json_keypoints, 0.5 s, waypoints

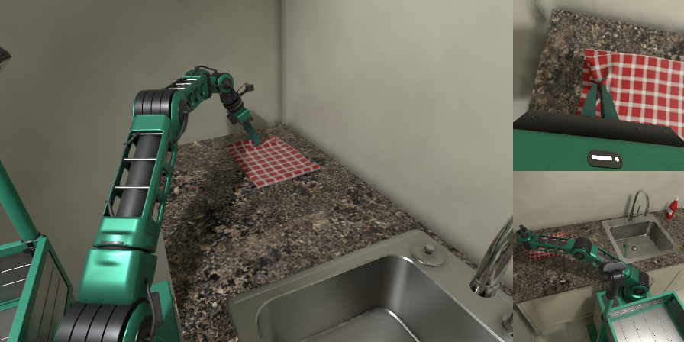R 788 594 930, 44 0 -90, 2 -100 0, 9. Camera 396 -430 1444, 30 81 -51, 92 -38 -5
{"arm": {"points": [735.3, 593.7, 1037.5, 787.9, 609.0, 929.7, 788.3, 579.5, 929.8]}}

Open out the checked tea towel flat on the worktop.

{"arm": {"points": [742.4, 541.0, 1120.3, 788.7, 557.7, 1010.2, 789.3, 532.7, 1009.5]}}
